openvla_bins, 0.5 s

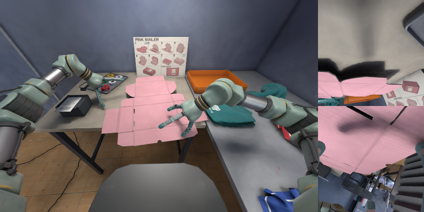R 61 79 498, -65 55 53, 8 74 -66, 142, tips 0 -83 146, 69 41 147, -71 41 147. L -312 -94 686, 43 44 79, -72 -35 59, 142, tips 0 109 127, 96 -55 129, -96 -56 129. Base. Camera 1294, 0 -74 -67

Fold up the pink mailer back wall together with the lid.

121 143 126 142 110 90 255 128 128 128 130 127 127 128 128 128 110 132 126 129 144 141 255 128 128 128 128 128 128 128 128 128 128 128 128
